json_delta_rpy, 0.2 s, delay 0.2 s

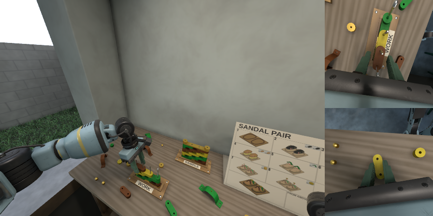R 286 -372 21, -49 -2 -87, -3 100 0, 20. L 513 175 87, -7 -25 -97, -96 28 0, 40. Base. Camera 194 15 547, 89 15 -43, 16 -99 0

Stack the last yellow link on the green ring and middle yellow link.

{"right": {"position": {"x": 7.7, "y": 18.9, "z": 32.2}, "rotation": {"roll": -0.1, "pitch": 0.4, "yaw": -3.8}, "grip": 0.00}, "left": {"position": {"x": 0.9, "y": 2.1, "z": 38.8}, "rotation": {"roll": 0.0, "pitch": -0.1, "yaw": 1.0}}}
